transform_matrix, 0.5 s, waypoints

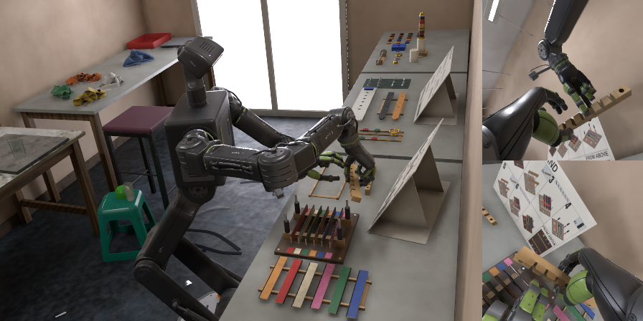R 514 -143 238, -34 0 -94, 94 0 -34, 22, tips 15 29 124, 24 67 125, 6 67 125, -10 43 56, -22 41 51. L 468 -100 249, 94 -1 -34, -34 0 -94, 36, tips 15 -22 125, 24 -72 126, 6 -72 126, -10 -40 66, -21 -39 60. Base. Camera 430 -1547 1051, -16 88 -45, 98 12 -13
right matrix: 0.005 0.941 -0.338 0.514 1.000 -0.005 0.001 -0.143 0.000 -0.338 -0.941 0.238; gripper: 0.022; thumb: 0.015 0.029 0.124; index: 0.024 0.067 0.125; middle: 0.006 0.067 0.125; ring: -0.010 0.043 0.056; little: -0.022 0.041 0.051
left matrix: -0.005 -0.343 0.939 0.468 -1.000 0.001 -0.005 -0.100 0.001 -0.939 -0.343 0.249; gripper: 0.036; thumb: 0.015 -0.022 0.125; index: 0.024 -0.072 0.126; middle: 0.006 -0.072 0.126; ring: -0.010 -0.040 0.066; little: -0.021 -0.039 0.060
base: 0.000 0.000 0.000

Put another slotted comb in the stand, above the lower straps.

right gripper: 0.008; thumb: 0.017 0.051 0.116; index: 0.023 0.056 0.122; middle: 0.005 0.056 0.121; ring: -0.010 0.044 0.055; little: -0.021 0.041 0.051
left matrix: 0.003 -0.353 0.936 0.509 -1.000 0.005 0.006 -0.100 -0.007 -0.936 -0.353 0.235; gripper: 0.035
